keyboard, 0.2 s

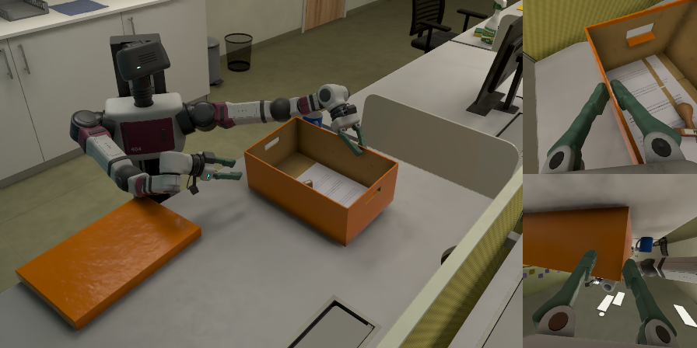R -73 817 1179, 82 39 42, -38 -17 91, 44. L 327 764 1216, 44 59 -68, -83 -2 -55, 4. Camera 1683, 1 58 82, 100 -2 0

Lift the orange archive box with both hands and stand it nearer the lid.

R> j1 L> a9 r15 s9 i3 l3 x3
